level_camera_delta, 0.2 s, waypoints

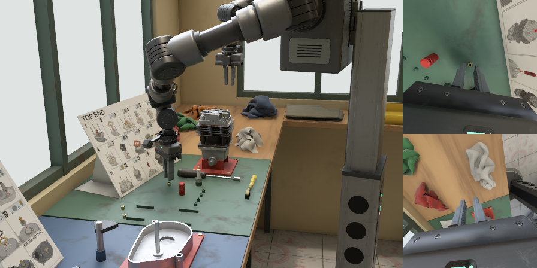R 116 351 1998, 1 100 0, 93 0 -36, 18. L -120 590 1517, 0 100 -1, -49 1 87, 20. Base. Camera 1435, 0 28 96, 100 1 0

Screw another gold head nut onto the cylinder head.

R500500500500498501500 L500517500500505501500 B500500500
